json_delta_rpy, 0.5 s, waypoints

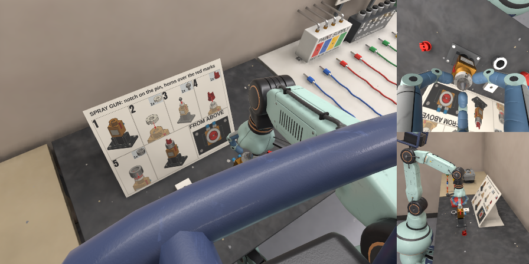R 273 -106 149, 0 0 -100, 18 98 0, 38, tips 0 -27 132, 24 13 132, -23 13 132. Camera 89 232 772, 44 -37 -82, -61 -79 2

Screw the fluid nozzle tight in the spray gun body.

{"arm": {"position": {"x": 0.0, "y": 0.1, "z": 0.1}, "rotation": {"roll": 0.1, "pitch": 0.0, "yaw": 40.0}, "thumb": {"thumb_x": 0.0, "thumb_y": 0.2, "thumb_z": -0.3}, "index": {"index_x": 1.0, "index_y": 0.2, "index_z": 0.0}, "middle": {"middle_x": 0.1, "middle_y": -0.1, "middle_z": 0.1}}}
